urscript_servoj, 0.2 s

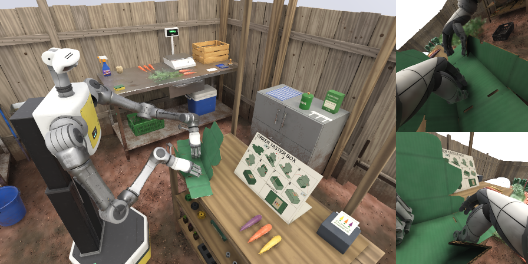R joints 15 18 -45 109 -29 -80 102, 613 -122 917, 50 24 -83, 71 -66 24, 55, tips 13 16 134, 25 88 135, 6 88 135, -12 88 131. L joints 45 26 -40 84 79 -71 -48, 643 35 892, 0 -11 -99, 3 99 -11, 12, tips 16 -37 134, 24 -65 135, 7 -65 135, -12 -66 131. Torso joints 811. Base. Camera 443 -1024 1822, 17 80 -57, 98 -21 0
servoj([0.2649, 0.3229, -0.7790, 1.8952, -0.5083, -1.3903, 1.7767]) # right
rq_move(119) # right
set_thumb([0.013, 0.016, 0.134]) # right
set_index([0.025, 0.088, 0.135]) # right
set_middle([0.006, 0.088, 0.135]) # right
set_ring([-0.012, 0.088, 0.131]) # right
servoj([0.7782, 0.4498, -0.6948, 1.4677, 1.3833, -1.2351, -0.8365]) # left
rq_move(226) # left
set_thumb([0.016, -0.037, 0.134]) # left
set_index([0.024, -0.065, 0.135]) # left
set_middle([0.007, -0.065, 0.135]) # left
set_ring([-0.012, -0.066, 0.131]) # left
set_torso([0.811])
set_base([0.000, 0.000, 0.0000])

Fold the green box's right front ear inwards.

servoj([0.2611, 0.2926, -0.7906, 1.8877, -0.5437, -1.4294, 1.7842]) # right
rq_move(114) # right
set_thumb([0.013, 0.015, 0.133]) # right
set_index([0.025, 0.087, 0.135]) # right
set_middle([0.006, 0.089, 0.135]) # right
set_ring([-0.012, 0.089, 0.131]) # right
servoj([0.7667, 0.4405, -0.6953, 1.4432, 1.3908, -1.2224, -0.8655]) # left
rq_move(207) # left
set_thumb([0.015, -0.029, 0.136]) # left
set_torso([0.810])
set_base([0.000, 0.000, 0.0001])
